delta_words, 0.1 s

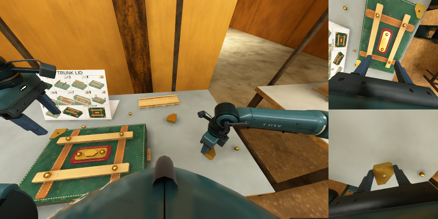R 195 462 228, 2 100 -1, 75 -1 67, 55. L -332 243 199, 0 100 1, 17 1 -99, 64. Base. Head 0 45. Camera 548, 0 71 71, 100 0 0

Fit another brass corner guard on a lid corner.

R left 32 up 7 away 13 tipaway 1 cw 17 close 10 L right 0 B500500500 E499500
